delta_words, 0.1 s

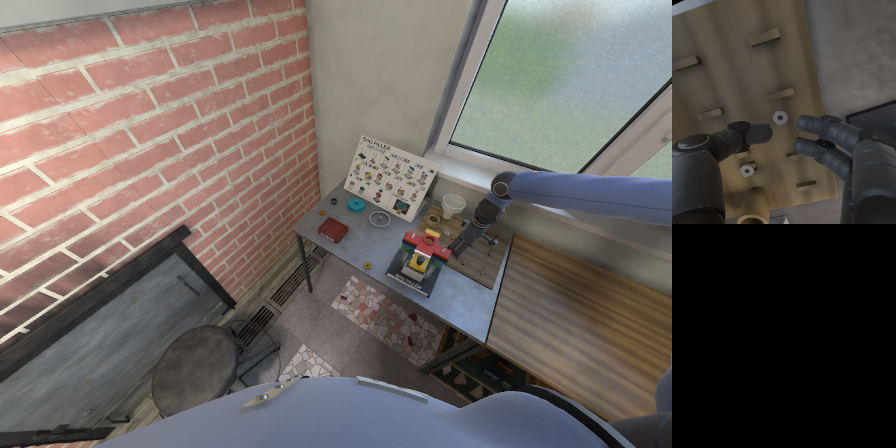R 525 835 546, 0 100 0, -83 0 -55, 26, tips 0 -25 159, 15 23 160, -15 23 160. Base. Head 2 50. Camera 1671, 0 77 64, 100 1 0

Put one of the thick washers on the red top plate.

R right 3 down 18 away 4 cw 3 close 1t500500500i500500500m500500500 B500500500
